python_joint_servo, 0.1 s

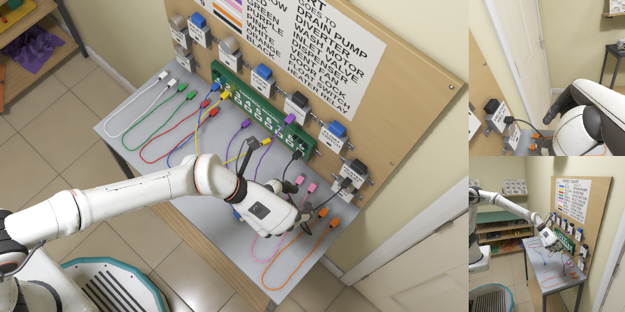R joints 18 18 101 128 -40 -27, 720 -317 236, 65 -9 -75, -18 -98 -4, 15, tips 20 41 176, 22 93 178, 9 62 98, -14 57 90, -31 56 82. Torso joints 493. Base. Camera 362 -460 1368, 27 27 -92, 69 -72 -1
arm.servo_j([0.310, 0.312, 1.758, 2.236, -0.701, -0.474])
arm.gripper.move(0.015)
arm.move_thumb(0.020, 0.041, 0.176)
arm.move_index(0.022, 0.093, 0.178)
arm.move_middle(0.009, 0.062, 0.098)
arm.move_ring(-0.014, 0.057, 0.090)
arm.move_little(-0.031, 0.056, 0.082)
torso.move(0.493)
base.move(0.000, 0.000, 0.000)

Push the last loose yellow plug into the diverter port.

arm.servo_j([0.222, 0.246, 1.855, 2.213, -0.759, -0.377])
arm.move_thumb(0.020, 0.041, 0.177)
arm.move_index(0.021, 0.092, 0.178)
arm.move_middle(0.009, 0.062, 0.101)
arm.move_ring(-0.014, 0.057, 0.094)
arm.move_little(-0.030, 0.055, 0.085)
